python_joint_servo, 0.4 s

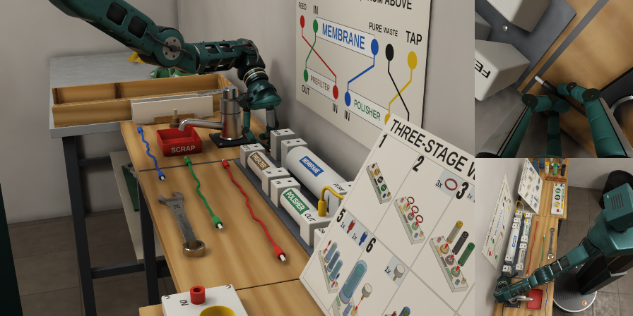R joints -14 47 38 -51 -99 -76, 593 11 17, 0 -21 -98, 3 98 -21, 15, tips 0 17 129, 13 8 152, -13 8 152. Torso joints 657. Base. Camera -184 -1300 538, 44 83 -34, 88 -48 -3
arm.servo_j([-0.245, 0.820, 0.664, -0.882, -1.725, -1.330])
arm.gripper.move(0.015)
arm.move_thumb(0.000, 0.017, 0.129)
arm.move_index(0.013, 0.008, 0.152)
arm.move_middle(-0.013, 0.008, 0.152)
torso.move(0.657)
base.move(0.000, 0.000, 0.000)

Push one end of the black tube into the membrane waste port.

arm.servo_j([-0.244, 0.820, 0.652, -0.882, -1.719, -1.323])
arm.gripper.move(0.000)
arm.move_index(-0.004, -0.002, 0.143)
arm.move_middle(0.004, -0.002, 0.143)
